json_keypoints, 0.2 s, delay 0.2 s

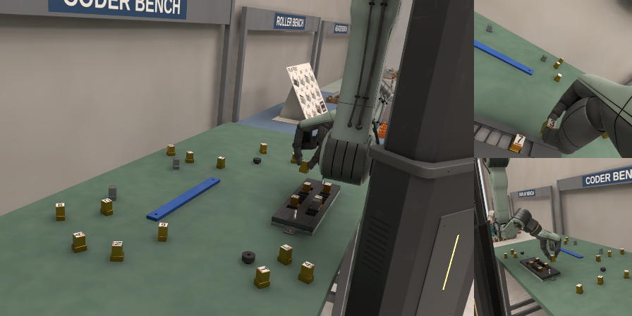R 337 -111 953, 2 13 -99, 91 41 7, 4, tips 20 40 148, 21 71 150, 8 53 77, -13 51 68. Base. Camera -538 701 1323, 79 -53 -31, -53 -85 9
{"arm": {"points": [334.2, -126.1, 1071.7, 325.9, -115.5, 951.8, 347.4, -105.8, 953.6], "thumb": [19.6, 39.6, 148.0], "index": [21.4, 71.2, 149.6], "middle": [8.1, 53.4, 76.8], "ring": [-13.4, 50.6, 67.7]}, "base": [0.0, 0.0, 0.000]}

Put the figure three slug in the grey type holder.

{"arm": {"points": [309.6, -126.1, 1060.6, 298.8, -114.7, 941.2, 315.8, -104.1, 942.4], "thumb": [21.5, 53.4, 144.0], "index": [23.4, 59.1, 145.6], "middle": [8.0, 53.4, 76.6], "ring": [-13.4, 50.7, 67.6]}, "base": [-0.1, 0.0, 0.000]}
